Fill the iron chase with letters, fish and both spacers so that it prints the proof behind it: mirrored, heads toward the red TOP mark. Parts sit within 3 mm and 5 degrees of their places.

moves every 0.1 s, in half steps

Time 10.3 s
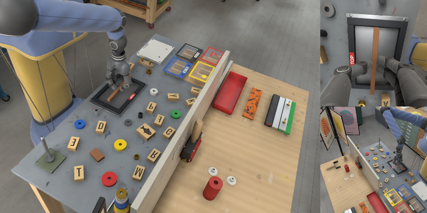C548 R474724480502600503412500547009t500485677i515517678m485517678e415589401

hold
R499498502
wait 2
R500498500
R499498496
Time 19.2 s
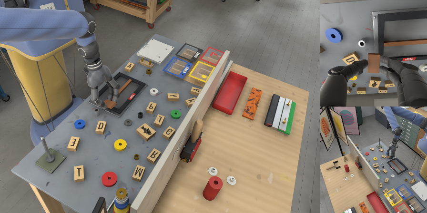C548 R465716449526596486557496582029t500474677i515526678m485526678e382591385

R509500602511490512500e576492531
R511498602510490516500e581492535
R511500602509492518500e586496539
R511506596511492518500e581502541
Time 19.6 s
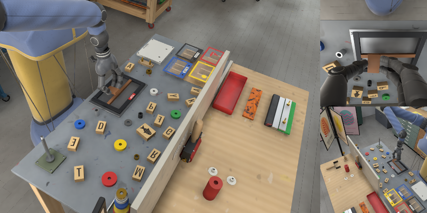C548 R467717472516599494552497586029t500474677i515526678m485526678e403587394

R509514587508492520500
R507522570507494517500
R506526552506496515500
R502524532503498509500
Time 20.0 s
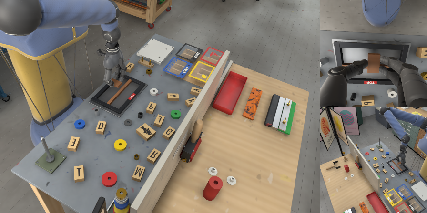C548 R468722488503600499548499588029t500474677i515526678m485526678e419590403

R501520517501498504500
R499510508
R501502504
hold
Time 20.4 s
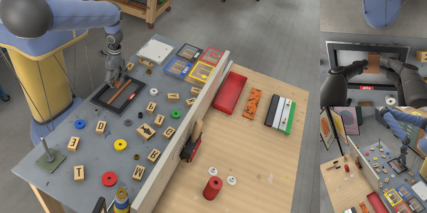C548 R468725490501600500547500588029t500474677i515526678m485526678e423593405

hold
R501506503502502501500
R503514503501502503500e504512499
R504520501499502502500
